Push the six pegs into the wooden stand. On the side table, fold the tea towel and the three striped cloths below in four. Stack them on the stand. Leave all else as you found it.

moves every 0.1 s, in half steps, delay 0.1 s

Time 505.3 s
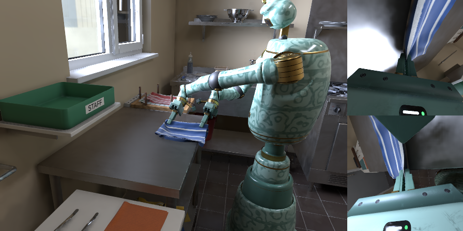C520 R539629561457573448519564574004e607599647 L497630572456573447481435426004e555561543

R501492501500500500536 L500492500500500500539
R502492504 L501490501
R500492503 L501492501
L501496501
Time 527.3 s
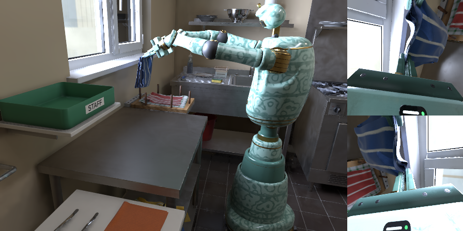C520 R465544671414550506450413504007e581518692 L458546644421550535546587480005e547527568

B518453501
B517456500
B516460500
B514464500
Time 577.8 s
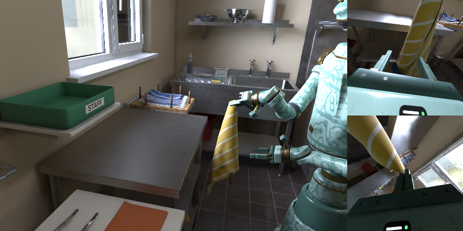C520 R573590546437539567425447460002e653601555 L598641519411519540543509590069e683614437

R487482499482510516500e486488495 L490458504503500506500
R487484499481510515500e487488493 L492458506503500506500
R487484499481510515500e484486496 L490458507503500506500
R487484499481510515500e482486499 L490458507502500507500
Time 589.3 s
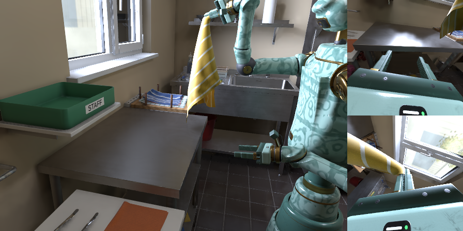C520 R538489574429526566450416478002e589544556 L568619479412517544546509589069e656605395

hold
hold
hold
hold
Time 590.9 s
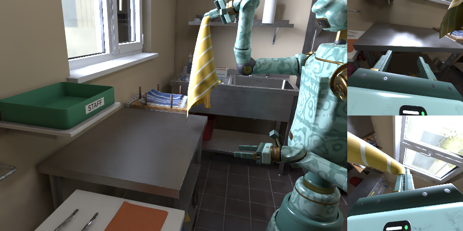C520 R538489574429526566450416478002e589544556 L568619479412517544546509589069e656605395

hold
hold
hold
hold
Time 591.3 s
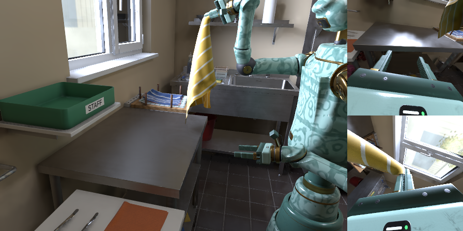C520 R538489574429526566450416478002e589544556 L568619479412517544546509589069e656605395

hold
hold
hold
hold
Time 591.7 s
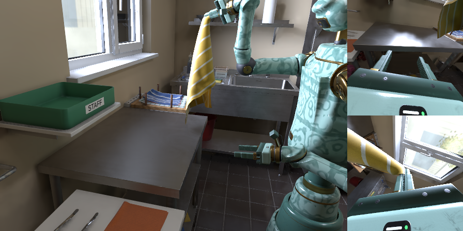C520 R538489574429526566450416478002e589544556 L568619479412517544546509589069e656605395

hold
hold
hold
hold
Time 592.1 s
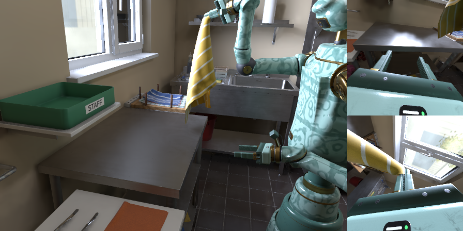C520 R538489574429526566450416478002e589544556 L568619479412517544546509589069e656605395

hold
hold
hold
hold
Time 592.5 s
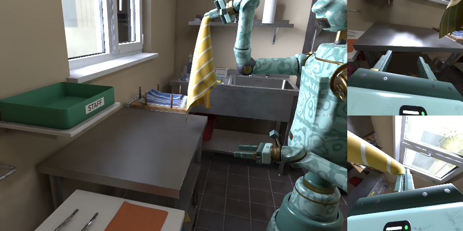C520 R538489574429526566450416478002e589544556 L568619479412517544546509589069e656605395

hold
hold
hold
hold
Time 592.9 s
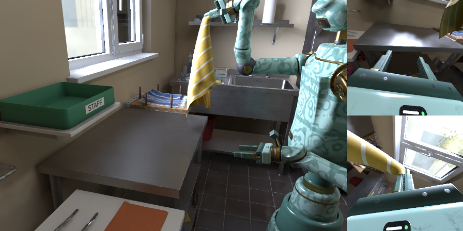C520 R538489574429526566450416478002e589544556 L568619479412517544546509589069e656605395

hold
hold
hold
hold
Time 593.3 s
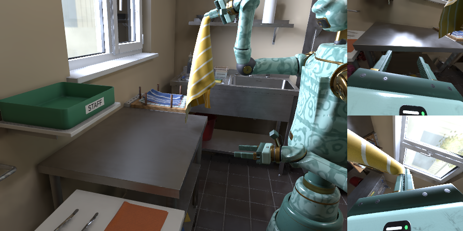C520 R538489574429526566450416478002e589544556 L568619479412517544546509589069e656605395

hold
hold
hold
hold
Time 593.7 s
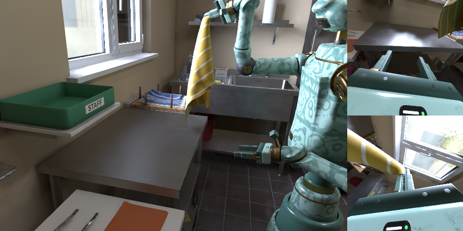C520 R538489574429526566450416478002e589544556 L568619479412517544546509589069e656605395

hold
hold
hold
R493494510
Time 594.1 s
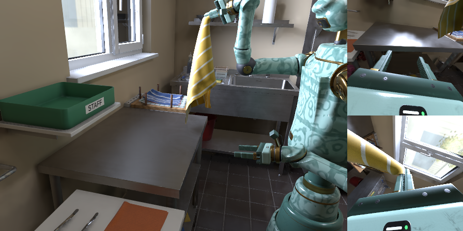C520 R538489574429526566450416478002e589544556 L568619479412517544546509589069e656605395

R485490522501498501500
R475486532503496503500
R468482539502496504500
R463482542502494504500
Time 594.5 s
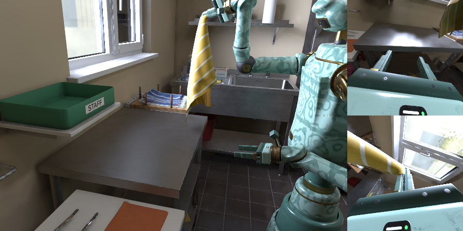C520 R535488579428525565450416477002e589542561 L568619479412517544546509589069e656605395

R461486540504494504500
R461490540504494504500
R460492539502494504500
R458494538502496504500
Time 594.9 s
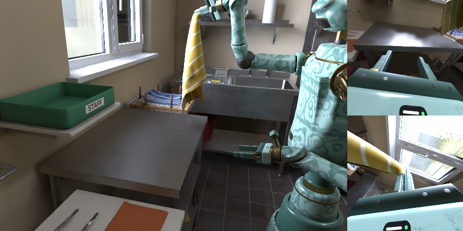C520 R527485588426522563453416474002e592538571 L568619479412517544546509589069e656605395

R456500538
R457502536
R457504534
R461506529
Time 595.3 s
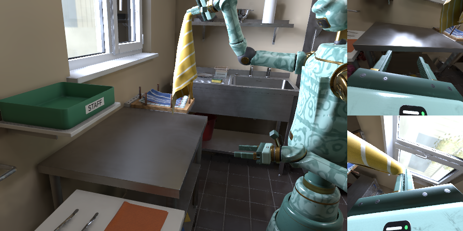C520 R517485596425521562454415473002e594534577 L568619479412517544546509589069e656605395

R465506525
R472506520
R482504513
R492502506
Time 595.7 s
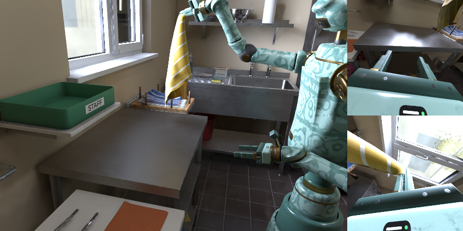C520 R510486601425521562454415473002e595531578 L568619479412517544546509589069e656605395

hold
hold
R500498500
hold
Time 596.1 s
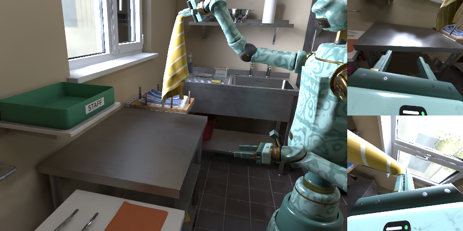C520 R508487603424521562455415473002e595531579 L568619479412517544546509589069e656605395

hold
hold
hold
R500498497
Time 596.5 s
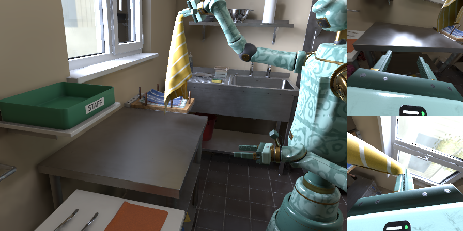C520 R508487603424521562455415473002e595531579 L568619479412517544546509589069e656605395

hold
R500498497
hold
hold
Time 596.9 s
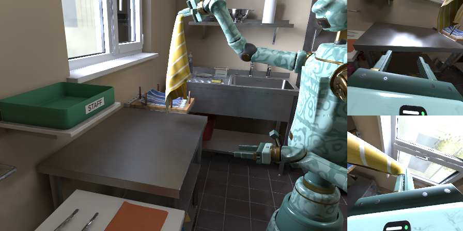C520 R508487603424521562455415473002e595530578 L568619479412517544546509589069e656605395

hold
hold
hold
R500512492500502497500
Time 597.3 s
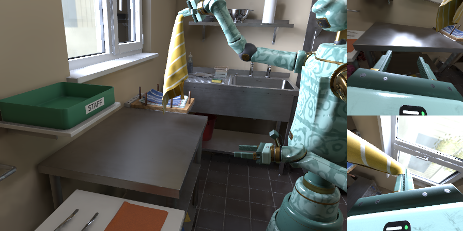C520 R508487602424521562455415473002e595530578 L568619479412517544546509589069e656605395

R498528482500504494500
R497542472501506493500
R498550468500508492500
R499554463500508492500
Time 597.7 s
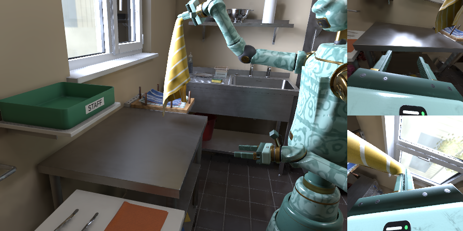C520 R507492599427523564451417474002e594534576 L568619479412517544546509589069e656605395

R501554462500508489500
R502554460500508489500
R503554462500508489500
R503554462500508489500
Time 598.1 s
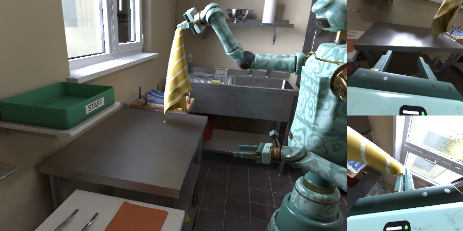C520 R507504591432528568444421477002e592540570 L568619479412517544546509589069e656605395

R505552460500508489500
R505552460503508489500
R506552459504506487500e497524475
R509550459507504487500
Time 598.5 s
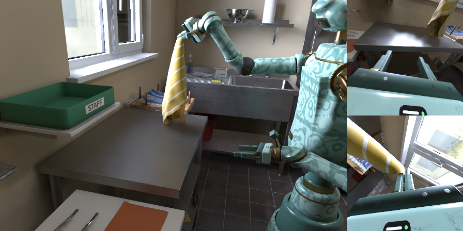C520 R508516582439533572436426480002e590547563 L568619479412517544546509589069e656605395

R510550460507500487500
R512548459507500487500
R515548459510500487500
R517548456510500487500
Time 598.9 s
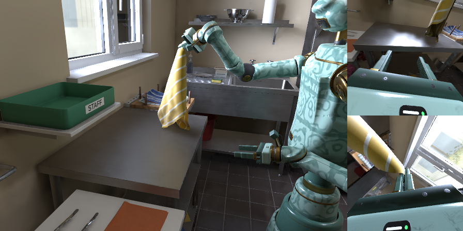C520 R509527573443535574429433477002e590554558 L568619479412517544546509589069e656606395

R519546457508502486500
R522544457508502486500
R522544457508500486500
R523542456508500486500
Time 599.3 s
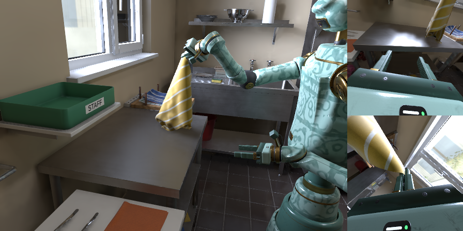C520 R513537564447535577423442473002e592562552 L568619479412517544546509589069e656606395

R523538453510500487500
R523536453511500486500
R523534453510500484500
R523530456510498484500
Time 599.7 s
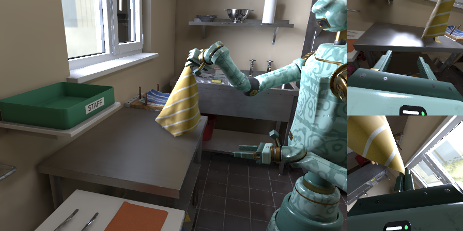C520 R518546553450535579417453469002e594568545 L568619479412517544546509589069e656606395

R523528456511496483500
R526526456511496483500
R526524456511496483500
R527524454511496483500
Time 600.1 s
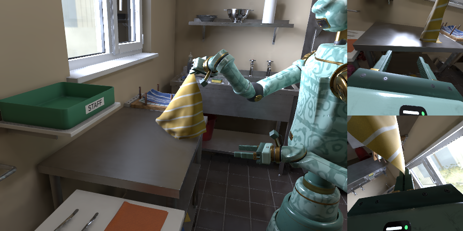C520 R523553544453535581413466464002e597573537 L568619479412517544546509589069e656606395

R527522454511496483500
R526516458510496484500
R522514466507496487500
R516510474505498491500
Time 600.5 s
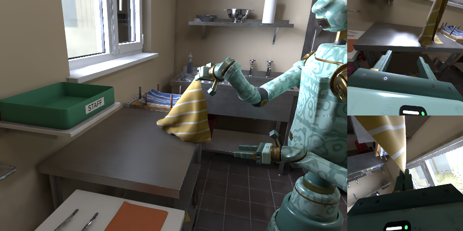C520 R528557535454534582411479459002e600576530 L568619479412517544546509589069e656606395

R514506480504498493500
R508502488
R503500497501500499500
hold
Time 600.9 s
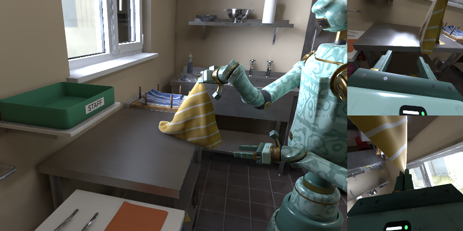C520 R531559529455534582411486457002e602578526 L568619479412517544546509589069e656606395

hold
hold
hold
hold
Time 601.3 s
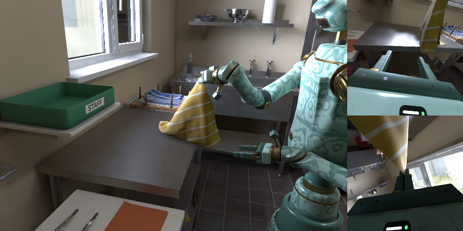C520 R531559529455534582411486457002e602578526 L568619479412517544546509589069e656606395

R501500501
hold
hold
hold
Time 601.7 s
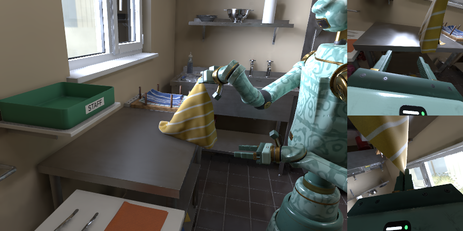C520 R531559529455534582411486457002e602578526 L568619479412517544546509589069e656606395

hold
hold
hold
hold
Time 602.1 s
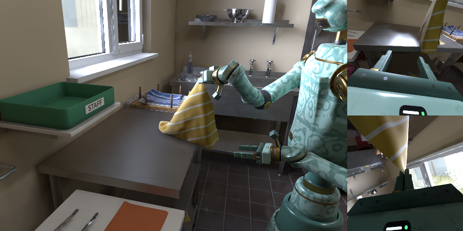C520 R531559529455534582411486457002e602578526 L568619479412517544546509589069e656606395

hold
hold
hold
hold
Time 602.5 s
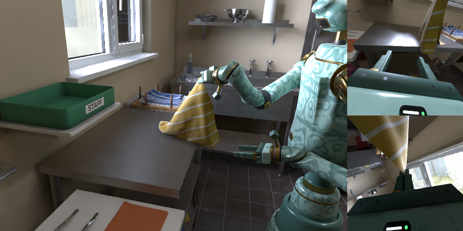C520 R531559529455534582411486457002e602578526 L568619479412517544546509589069e656606395

hold
hold
hold
hold
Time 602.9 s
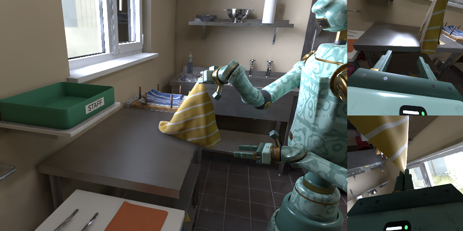C520 R531559529455534582411486457002e602578526 L568619479412517544546509589069e656606395

hold
hold
hold
hold
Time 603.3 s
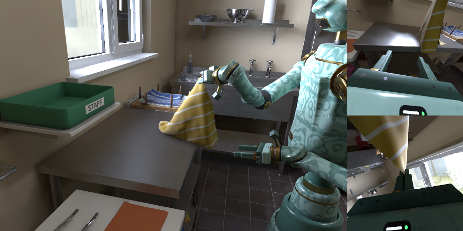C520 R531559529455534582411486457002e602578526 L568619479412517544546509589069e656606395

hold
hold
hold
hold
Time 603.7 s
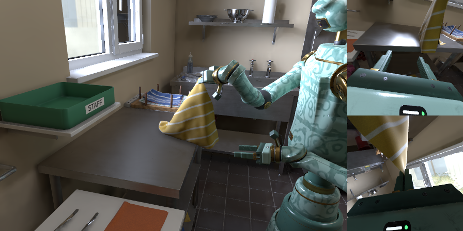C520 R531559529455534582411486457002e602578526 L568619479412517544546509589069e656606395

hold
hold
hold
R500500500
R497500500 B499500500
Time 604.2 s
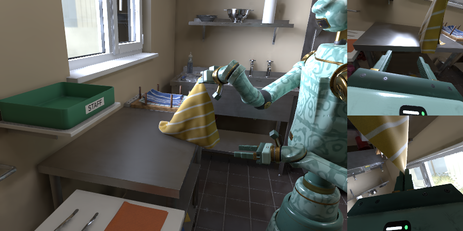C520 R531559529455534582411486457002e602578526 L568619479412517544546509589069e656606395

R494498500 B497500500
R492498503 B495500500
R489498503 B494500500
R485498505 B492500500
